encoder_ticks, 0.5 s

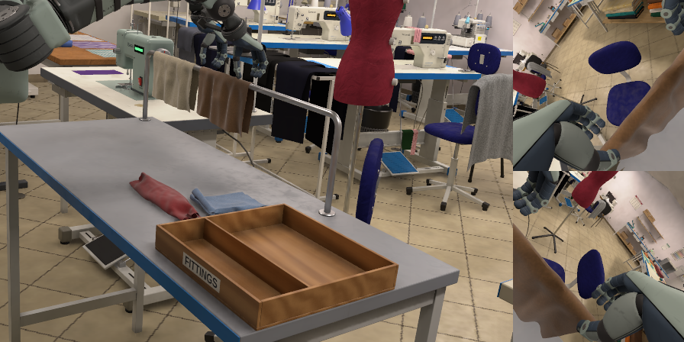R joints 125 3 39 61 39 -17 -21, 695 -95 1080, 7 2 -100, 100 2 7, 34, tips 13 16 105, 18 63 106, 3 63 106, -11 63 102. L joints 108 -12 13 16 30 -62 -17, 704 92 1078, -19 0 -98, -98 2 19, 35, tips 12 -16 104, 18 -63 105, 3 -63 105, -10 -64 102. Torso joints 748. Base. Camera -321 -1483 1354, 59 75 -30, 80 -59 9
3465,2083,2488,2742,2486,1860,1807,34,13,16,105,18,63,106,3,63,106,-11,63,102,3276,1909,2191,2233,2384,1341,1851,35,12,-16,104,18,-63,105,3,-63,105,-10,-64,102,748,0,0,2048

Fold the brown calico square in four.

3457,2078,2484,2731,2484,1858,1805,34,13,17,105,18,63,106,4,63,106,-11,64,102,3256,1911,2139,2204,2300,1305,1928,34,13,-17,104,18,-63,105,3,-63,105,-10,-63,102,748,0,0,2048
